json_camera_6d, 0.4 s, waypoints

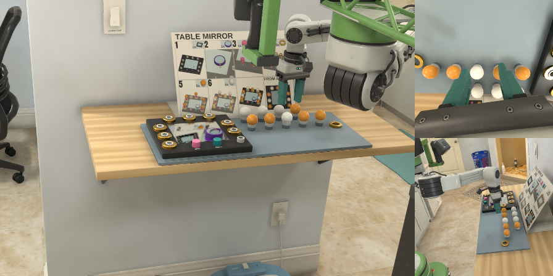R 257 -122 1764, -6 91 41, -88 15 -45, 50. Base. Camera 730, 5 -91 -41
{"arm": {"position": [0.257, -0.122, 1.764], "rotation": [0.471, 0.387, -0.793, -0.880, 0.149, -0.450], "gripper": 0.050}, "base": [0.000, 0.000, 0.000]}

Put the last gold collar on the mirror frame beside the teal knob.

{"arm": {"position": [0.394, -0.137, 1.821], "rotation": [0.586, 0.362, -0.725, -0.809, 0.204, -0.552], "gripper": 0.050}, "base": [0.000, 0.000, 0.000]}
